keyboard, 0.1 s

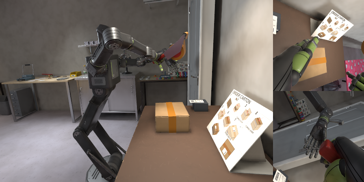R 191 115 1227, 63 73 28, 11 -44 89, 64, tips 16 -36 106, 20 44 67, 5 41 66, -12 31 61, -22 28 60. L 247 104 1364, -52 16 -84, -73 -60 34, 29, tips 56 -104 74, 27 -144 97, 4 -153 102, -17 -145 97, -40 -125 83. Base. Camera 528, -2 23 97, 100 7 0

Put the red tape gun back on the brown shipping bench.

R> a2 f5 w4 k3 q1 l2 index 0 -1 -1 middle 0 0 -1 L> d5 r8 w2 k1 q1 j3 x1
